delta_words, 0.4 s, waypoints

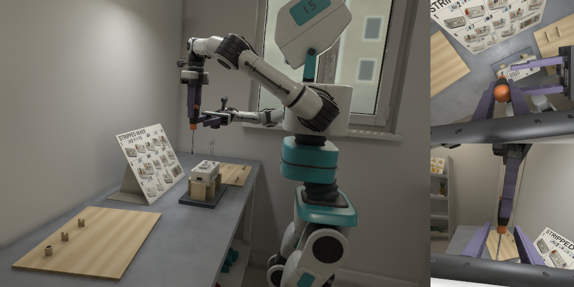R -58 162 1230, -49 6 -87, -87 -1 49, 55. L -79 127 1197, 0 100 2, 50 -2 86, 29. Base. Camera 486, 1 20 98, 100 -6 0

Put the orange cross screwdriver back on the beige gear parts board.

R left 13 down 2 near 22 tipaway 0 L right 0 tipaway 0 close 28 B500500500
